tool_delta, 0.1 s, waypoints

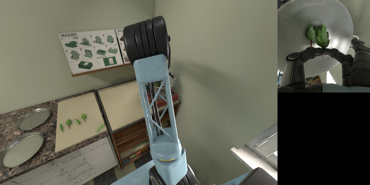R 203 503 792, 40 90 16, 83 -43 35, 0, tips 0 -14 158, 30 95 176, 0 5 160, -30 95 176. Camera 724, 0 63 78, 100 0 0

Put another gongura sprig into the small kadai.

R500488526500501500500t500499500i500500500m500501500r500501500
